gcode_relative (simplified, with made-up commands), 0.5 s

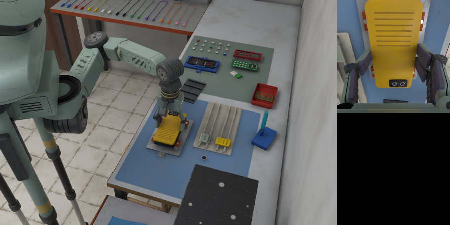R 565 60 55, 0 0 -100, -86 51 0, 79. Base. Camera 399 -782 926, 14 71 -69, 98 -19 -1

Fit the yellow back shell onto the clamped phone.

G91 G1 X-0.1 Y-0.8 Z-8.1 A0.0 B0.0 C0.0 S67.9
